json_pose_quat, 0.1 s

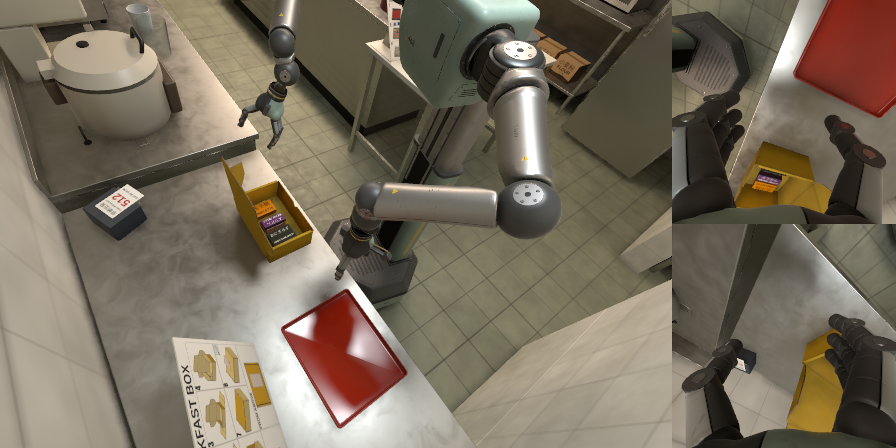R 543 -182 988, 42 1 -91, -75 57 -34, 100, tips 0 -59 145, 23 58 147, 0 58 147, -23 58 147. L 401 347 938, 0 0 -100, 82 57 0, 98, tips 0 58 145, 23 -57 147, 0 -57 147, -23 -56 147. Base. Camera 719 723 1780, -31 -49 -81, -93 35 15
{"right": {"position": [0.543, -0.182, 0.988], "rotation": [0.194, -0.453, 0.865, -0.095], "gripper": 0.100, "thumb": [0.000, -0.059, 0.145], "index": [0.023, 0.058, 0.147], "middle": [0.000, 0.058, 0.147], "ring": [-0.023, 0.058, 0.147]}, "left": {"position": [0.401, 0.347, 0.938], "rotation": [0.000, 0.466, 0.885, 0.001], "gripper": 0.098, "thumb": [0.000, 0.058, 0.145], "index": [0.023, -0.057, 0.147], "middle": [0.000, -0.057, 0.147], "ring": [-0.023, -0.056, 0.147]}, "base": [0.000, 0.000, 0.000]}

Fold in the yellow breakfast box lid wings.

{"right": {"position": [0.548, -0.175, 0.982], "rotation": [0.194, -0.485, 0.849, -0.075], "gripper": 0.098, "thumb": [0.000, -0.058, 0.145], "index": [0.023, 0.057, 0.147], "middle": [0.000, 0.057, 0.147], "ring": [-0.023, 0.059, 0.147]}, "left": {"position": [0.416, 0.344, 0.941], "rotation": [0.014, 0.458, 0.889, -0.009], "gripper": 0.095, "thumb": [0.000, 0.055, 0.145], "index": [0.023, -0.054, 0.147], "middle": [0.000, -0.055, 0.147], "ring": [-0.023, -0.054, 0.147]}}
